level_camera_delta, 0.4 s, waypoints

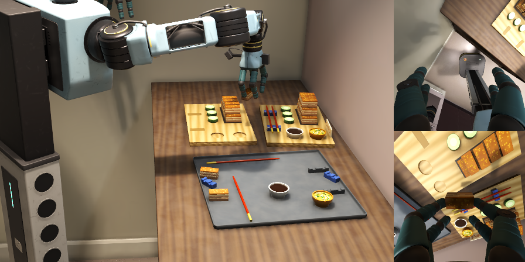R 188 649 1678, 8 100 -5, 46 1 89, 44, tips 19 -30 131, 19 31 131, -19 26 131, -19 -25 130. L -265 454 1900, 0 100 0, 65 0 -76, 112, tips 19 66 131, 19 -66 131, -19 -66 131, -19 66 131. Base. Camera 789, 1 43 90, 100 -2 0

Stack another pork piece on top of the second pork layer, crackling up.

R458501571500577500484t500506499i500492499m500497499r500503499 L500500500500500500500 B500500500
